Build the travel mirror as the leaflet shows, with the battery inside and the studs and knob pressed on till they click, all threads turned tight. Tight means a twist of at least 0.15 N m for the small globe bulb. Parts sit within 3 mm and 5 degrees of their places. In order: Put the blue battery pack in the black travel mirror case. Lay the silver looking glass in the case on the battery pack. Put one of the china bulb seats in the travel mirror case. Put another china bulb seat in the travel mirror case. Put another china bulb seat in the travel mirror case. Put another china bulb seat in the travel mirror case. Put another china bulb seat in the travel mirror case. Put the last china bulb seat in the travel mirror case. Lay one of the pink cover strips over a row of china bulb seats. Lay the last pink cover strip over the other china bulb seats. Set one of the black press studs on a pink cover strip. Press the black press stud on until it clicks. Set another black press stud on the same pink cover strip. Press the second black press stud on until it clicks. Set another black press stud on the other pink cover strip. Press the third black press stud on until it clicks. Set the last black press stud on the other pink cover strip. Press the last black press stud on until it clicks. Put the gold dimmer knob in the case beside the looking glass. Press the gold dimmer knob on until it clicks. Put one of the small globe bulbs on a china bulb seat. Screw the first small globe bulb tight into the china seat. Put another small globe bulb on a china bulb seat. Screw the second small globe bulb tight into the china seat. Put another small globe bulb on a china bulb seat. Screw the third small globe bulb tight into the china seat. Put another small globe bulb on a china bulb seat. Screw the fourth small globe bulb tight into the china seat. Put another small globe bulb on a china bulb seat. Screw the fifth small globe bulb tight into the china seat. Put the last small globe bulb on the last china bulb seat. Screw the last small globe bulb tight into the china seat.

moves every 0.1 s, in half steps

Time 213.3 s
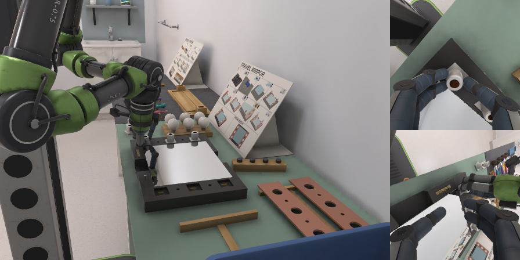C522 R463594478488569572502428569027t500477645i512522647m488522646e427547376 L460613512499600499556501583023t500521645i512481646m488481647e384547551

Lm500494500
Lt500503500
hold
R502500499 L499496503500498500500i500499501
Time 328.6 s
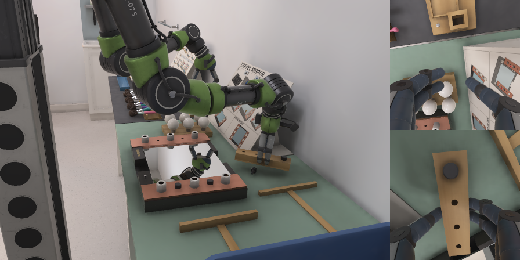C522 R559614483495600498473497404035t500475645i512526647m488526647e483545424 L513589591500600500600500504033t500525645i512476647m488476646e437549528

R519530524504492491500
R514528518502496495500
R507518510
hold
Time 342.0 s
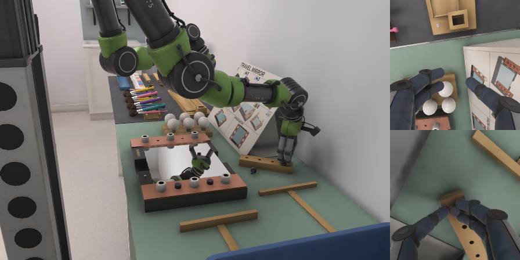C522 R577617484498600496444496417012t500480645i512510646m488509646e496538430 L513589591500600500600500504033t500525645i512476647m488476646e437549528

hold
Rt500504499i500498499m500498499
Rt500499500i500500501m500499500
Rt500498500i500501500m500502500
Rt500497500i500503500m500503500
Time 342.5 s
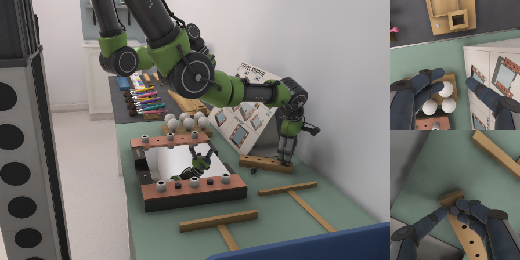C522 R577617484498600496444496417014t500479645i512511647m488510646e496538430 L513589591500600500600500504033t500525645i512476647m488476646e437549528

Rt500496500i500504500m500504500
Rt500498500
Ri500503500
Rt500502500
R496498497502500499500t500503500
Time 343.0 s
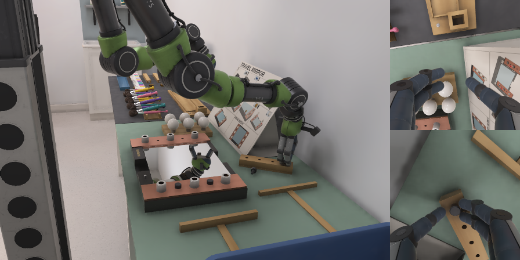C522 R577617484498600496444496417020t500477645i512515646m488513646e496538430 L513589591500600500600500504033t500525645i512476647m488476646e437549528

R496496497505500497500t500503500i500503500m500503500
R496496497507500496500
Ri500504500m500505500
hold
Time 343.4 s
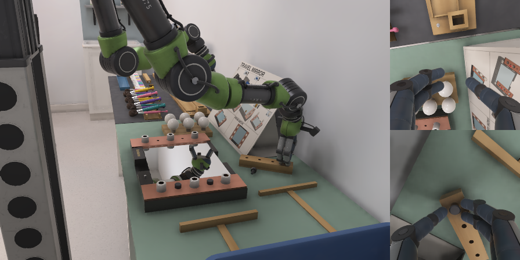C522 R577616484499600499444499417021t500480645i512518646m488517646e494539429 L513589591500600500600500504033t500525645i512476647m488476646e437549528

hold
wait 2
Rt500505500i500496500m500496500
hold
Ri500496500
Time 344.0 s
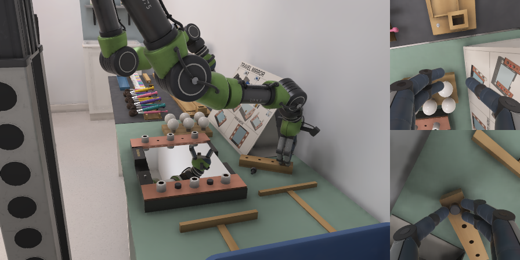C522 R577616484499600499444499417017t500483645i512517646m488516646e494539429 L513589591500600500600500504033t500525645i512476647m488476646e437549528

Rt500505500i500495500m500496500
Rt500505500m500496500
Rt500499500i500495500m500496500
Rt500499500i500500499m500496501
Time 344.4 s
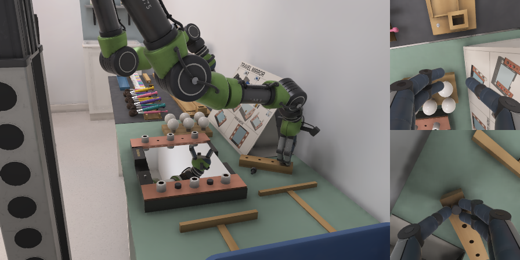C522 R577616484499600499444499417010t500486646i512514647m488513646e494539429 L513589591500600500600500504033t500525645i512476647m488476646e437549528

Ri500500499m500496500
Ri500501500m500495500
Rt500503499i500497500m500498499
Rt500507497i500494499m500496498
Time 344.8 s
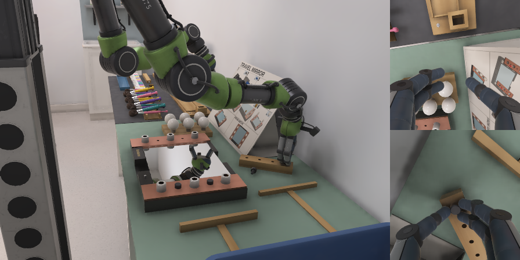C522 R577616484499600499444499417011t500484646i512514647m488510647e494539429 L513589591500600500600500504033t500525645i512476647m488476646e437549528

hold
Rt500508497i500495498m500495498
Rm500495498
Ri500495498
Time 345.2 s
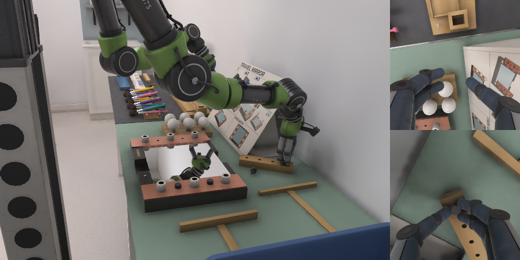C522 R577616484499600499444499417008t500486645i512513647m488510647e494539429 L513589591500600500600500504033t500525645i512476647m488476646e437549528

hold
hold
R499494498
R499490498
R499484498
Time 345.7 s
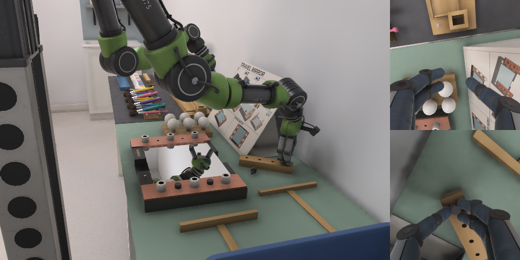C522 R577616484499600499444499417008t500486645i512513647m488510647e494539429 L513589591500600500600500504033t500525645i512476647m488476646e437549528

R498478496
R498470496
R498468496
R499476498
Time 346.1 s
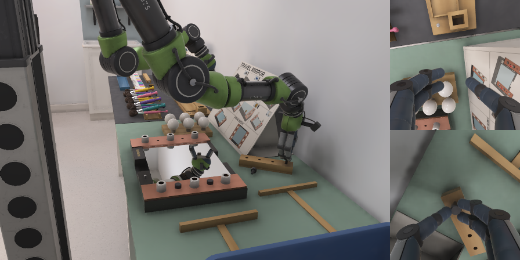C522 R577612484500600499444499417008t500486645i512513647m488510647e493540428 L513589591500600500600500504033t500525645i512476647m488476646e437549528

hold
hold
hold
hold
R496494500
